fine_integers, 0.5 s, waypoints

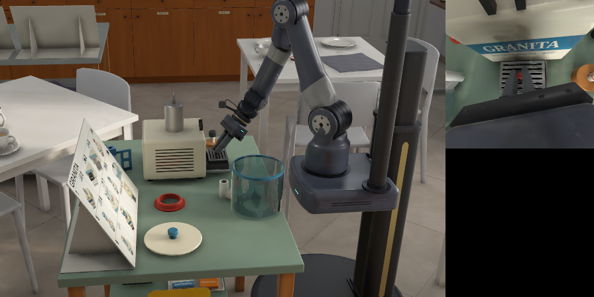R 405 -167 69, 62 16 -77, 25 -97 0, 12. Base. Camera 622 1689 951, -11 -90 -43, -99 12 1
40504,-16690,6886,-28549,-3641,-10338,1244,0,0,0

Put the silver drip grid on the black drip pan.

40799,-16561,6499,-27591,-3040,-11599,0,5,-7,-1
